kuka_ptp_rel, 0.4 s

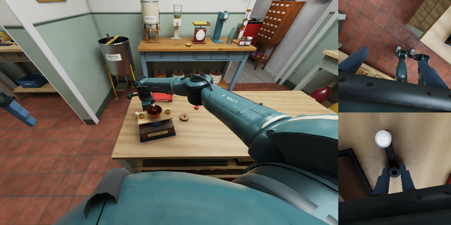R joints 79 7 -102 40 -87 73 -48, 605 -100 21, 0 0 -100, 99 -15 0, 23. L joints 121 60 -104 106 -72 98 -135, 421 292 300, 0 0 -100, 0 -100 0, 110. Torso joints 398. Base. Head -23 46. Camera 104 -31 528, 64 -27 -72, -39 -92 0

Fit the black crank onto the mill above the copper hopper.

R: PTP_REL {A1 3.23, A2 2.07, A3 0.59, A4 4.50, A5 0.52, A6 2.56, A7 4.46}
R: GRIP(12.9)
L: PTP_REL {A1 0.02, A2 0.01, A3 0.01, A4 0.06, A5 0.00, A6 0.00, A7 0.05}
